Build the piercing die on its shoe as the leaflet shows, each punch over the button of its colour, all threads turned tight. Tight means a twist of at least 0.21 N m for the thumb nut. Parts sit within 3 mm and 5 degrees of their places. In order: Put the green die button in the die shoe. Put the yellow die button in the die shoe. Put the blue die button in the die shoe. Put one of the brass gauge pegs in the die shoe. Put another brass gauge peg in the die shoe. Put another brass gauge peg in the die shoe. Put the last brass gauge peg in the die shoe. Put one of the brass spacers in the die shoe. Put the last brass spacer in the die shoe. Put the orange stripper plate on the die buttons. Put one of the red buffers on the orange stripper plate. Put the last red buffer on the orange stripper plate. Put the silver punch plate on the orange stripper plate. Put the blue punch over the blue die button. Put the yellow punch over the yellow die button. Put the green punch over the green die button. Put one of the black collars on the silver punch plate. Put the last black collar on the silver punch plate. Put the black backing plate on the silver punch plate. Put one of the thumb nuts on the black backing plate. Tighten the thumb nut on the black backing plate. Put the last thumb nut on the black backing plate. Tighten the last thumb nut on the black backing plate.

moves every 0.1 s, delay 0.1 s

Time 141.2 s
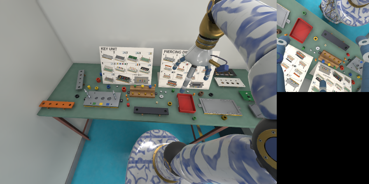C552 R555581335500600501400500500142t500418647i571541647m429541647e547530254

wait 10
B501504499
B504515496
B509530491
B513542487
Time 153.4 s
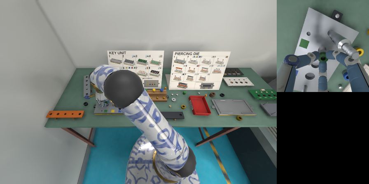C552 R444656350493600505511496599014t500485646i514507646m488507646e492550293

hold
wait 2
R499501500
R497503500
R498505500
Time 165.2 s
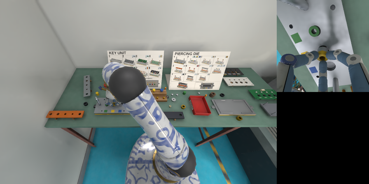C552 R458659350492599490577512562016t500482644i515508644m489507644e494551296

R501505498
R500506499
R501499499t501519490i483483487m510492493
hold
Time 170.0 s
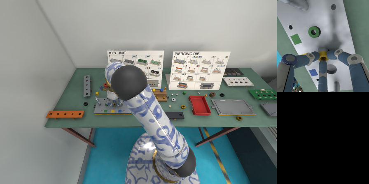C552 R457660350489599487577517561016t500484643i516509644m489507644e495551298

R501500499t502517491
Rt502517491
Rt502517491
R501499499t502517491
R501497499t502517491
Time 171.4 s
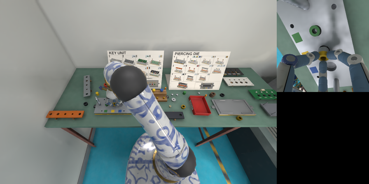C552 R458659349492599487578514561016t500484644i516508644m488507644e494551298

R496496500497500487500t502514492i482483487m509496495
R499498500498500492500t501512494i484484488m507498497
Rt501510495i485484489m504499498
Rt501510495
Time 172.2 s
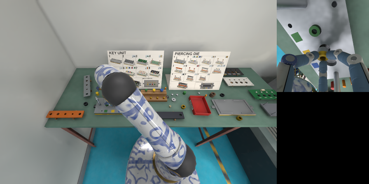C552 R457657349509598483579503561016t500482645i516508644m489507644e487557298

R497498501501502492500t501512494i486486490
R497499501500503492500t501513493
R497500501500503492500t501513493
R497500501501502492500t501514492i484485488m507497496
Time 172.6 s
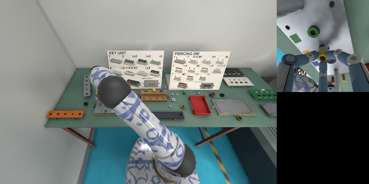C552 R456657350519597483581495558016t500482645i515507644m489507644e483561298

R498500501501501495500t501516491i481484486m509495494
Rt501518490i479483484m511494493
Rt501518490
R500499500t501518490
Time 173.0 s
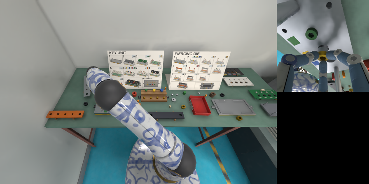C552 R455657350526595483582488557016t500482644i515508644m489507644e480564298

Rt501518490
R499501500t501518490
R500502500t501518490
R501503500499500500500t502518490m511493493
R502504499t502518490
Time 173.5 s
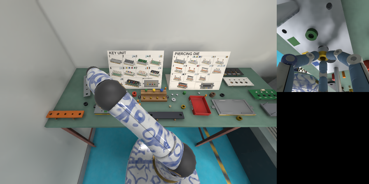C552 R455658350525595483582488557016t500483644i515508644m489507644e480564298

R501505500t502518490
R500506500t502518490m510493493
R500506500t502518490
R500506500t502518490
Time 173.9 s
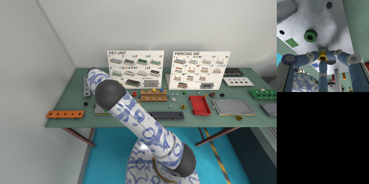C552 R455660350525595483582489557016t500483644i515508644m489507644e480565299

R500504500t502518490
Rt502518490
Rt502518490
Rt502518490
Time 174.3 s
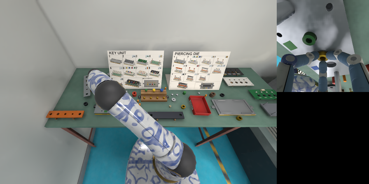C552 R455661350525595482582489557016t500483644i515508644m488507644e479566300

Rt502518490
Rt501509496i489490493m505497497
Rt500499500i499500500m501500500
Ri501500500m499501500
Rt500499500i501500500m498501500
Rt500499499i502500499m497502500
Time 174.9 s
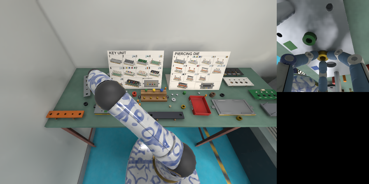C552 R455661350525595483582489557019t500481645i516509644m488507644e479566299

Rt500498500i502501500m497502500
Rt500493501i506503501m492504501
Rt500491502i508504502m492504502
Rt500490502i509505503m493504502
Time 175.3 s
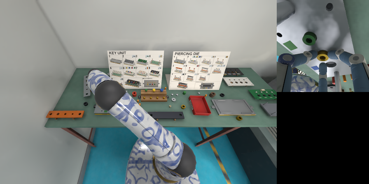C552 R455661350525595483582489557028t500477645i519511644m482510644e479566300

Rt500492502i509505503
R500497500t500493502i509505503m497502501
R500490500t500497502i506503503
R501480501500499501500t500497501i508504502m495503501
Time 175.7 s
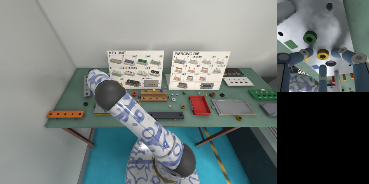C552 R455660350525595483582489557044t500468647i526515647m477514646e479566299

R501472502500496502500t500500499i502501500
R502472510501492504500i500500499
R503482521501487507500i498499499
R504492530501484509500t500501500
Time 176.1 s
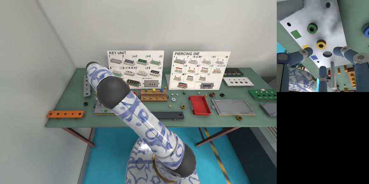C552 R456650353522596486577492563049t500467646i529516647m472516647e483561298

R505498533501483509500
R504502534502483508500
R505504533502482508500
R504507533503482508500
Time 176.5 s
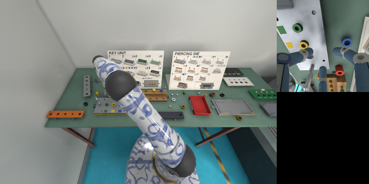C552 R457649367513599492560499580048t500468647i528516647m472516647e487561305

R504509532503482508500
R504512527504484508500
R503515520504486507500
R502516512503490505500
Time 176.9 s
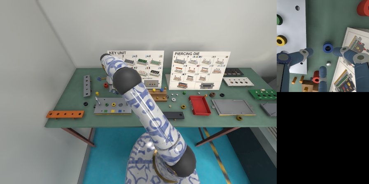C552 R459654379503600498539500592048t500468647i528516647m472516647e491564312

R501516506501494502500
R500512502
hold
hold
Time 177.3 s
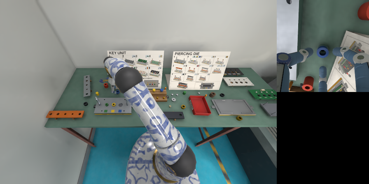C552 R459659382501600500531500595048t500468647i528516647m472516647e493566315

hold
R500504500
R500509500t500503500i497499500m503498500
R500511500i496498499m504498499
R500510500t500509497i488493495m513493495
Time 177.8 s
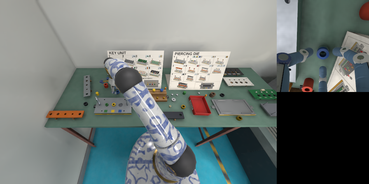C552 R459661382501600500531500595047t500469647i527516647m473516647e492567315

R501508500t500501499i498499499m502499499
R501505500t500507498i492495497m509495497
R500503500t500498502i504502503m496502503
Rt500502500i497498500m503498500
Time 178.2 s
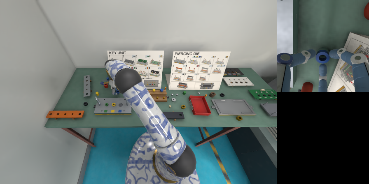C552 R459665382501600500531500595032t500475645i520512644m480512644e492568316

Rt500496501i505503502m494503502
Rt500501501i500500501m500500501
Rt500502501i498499501m502499501
Rt500504501
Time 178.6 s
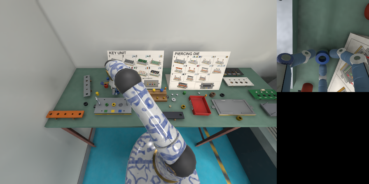C552 R459665382501600500531500595034t500474646i522513646m479512646e492568316

Rt500505500i496498500m504497500
Rt500505500i496498500m504497500
Rt500501500i499499500m504497500
Rt500505498i494496497m506497497
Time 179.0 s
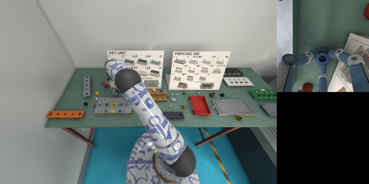C552 R459665382501600500531500595026t500479647i518511647m483510647e492568316

Rt500514494i484491492m516491491
Rt500521489i476486485m524486484
Rt500522488i475485483m524485483
hold
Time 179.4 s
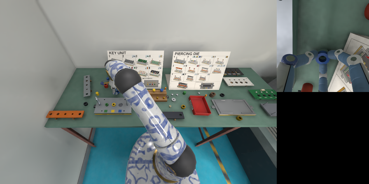C552 R459665382501600500531500595022t500480646i516510646m485510646e492568316

Ri476485484
hold
Rm523484484
hold
R500498500
R500495500
R500489499
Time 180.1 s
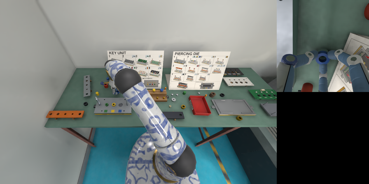C552 R459665382501600500531500595022t500480646i516510646m485510646e492568316

R500477499
R501465498501499500500
R505458486501495499500
R509458471501489498500e509465469
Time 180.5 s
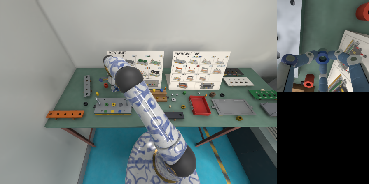C552 R459654381501600501530499595022t500480646i516510646m485510646e493564313

R511463459501486497500
R513470453501486496500
R514476449501486496500
R514483450500486496500
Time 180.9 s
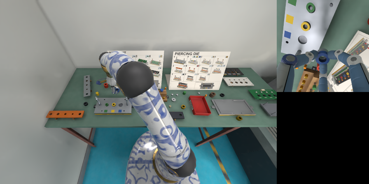C552 R464640364504600504512496599022t500480646i516510646m485510646e499549299

R511505461500489497500i477484484m522483484
R506529476499493497500
R502541488499496498500
R501539496
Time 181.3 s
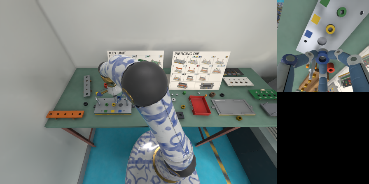C552 R468645350508600505498495600022t500480646i516510646m485509646e504541289

R501531499
R500521500
R500510499
hold
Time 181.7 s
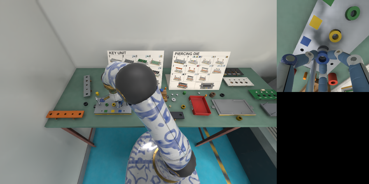C552 R468657350508600505497495600022t500480646i516510646m485509646e499545292

hold
hold
R500500501
R500502501
R500504502
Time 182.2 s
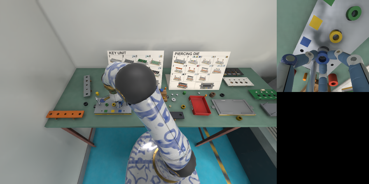C552 R468657350508600505497495600022t500480646i516510646m485509646e499545293

R499504501
R499504500
R499505499
R500506499
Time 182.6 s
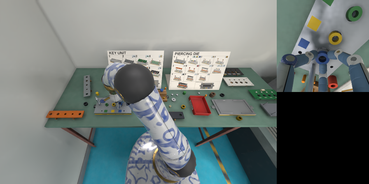C552 R467659350508600505497495600022t500480646i516510646m485509646e498546294

R500506500
R500505500i478483485m522483484
R501505500
R500499500
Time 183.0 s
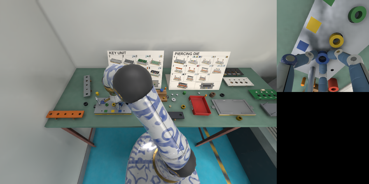C552 R467661350508600505497495600022t500480646i516510646m485509646e497547294

hold
hold
hold
hold
hold
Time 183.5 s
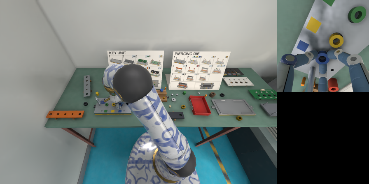C552 R467661350508600505497495600022t500480646i516509646m485509646e497547294

R501500500t500518491i481486487m519486487
Rt500508497i491494496m508493496
Rt500499500i500500501m499500500
Rt500499500i501500500
R500500500t500499500i501501500m499501500
Rt500498499i502501499m499501499
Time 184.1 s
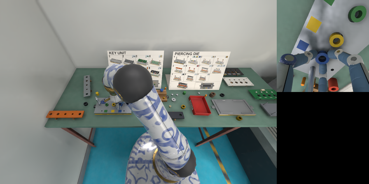C552 R468661350508600505497495600026t500478646i518510647m483510646e497547294

Rt500496500i504502500m496502500
Rt500492500i508504500m492504500
hold
Ri506503500
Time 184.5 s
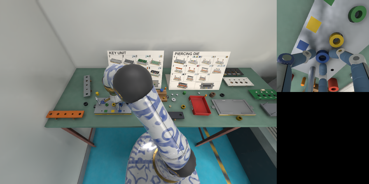C552 R467661350508600505497495600034t500474646i521512646m479512646e497547294

Rt500497501i504502501
R500494500i504502501
R500486500
R500475500t500501500i500500501
